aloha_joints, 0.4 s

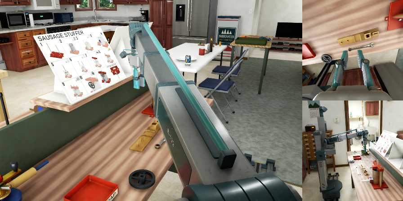R joints 51 103 175 175 0 -103 139, 541 -617 268, 0 0 -100, -19 -98 0, 27. Torso joints 637. Base. Camera 44 303 603, 40 -84 -37, -90 -43 0
[0.898, 1.805, 0.175, 0.175, -0.001, -1.805, 2.430, 0.28, 0.637, 0.000, 0.000, 0.000]

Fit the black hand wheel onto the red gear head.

[0.887, 1.794, 0.153, 0.153, -0.001, -1.794, 2.402, 0.28, 0.637, 0.000, 0.000, 0.000]
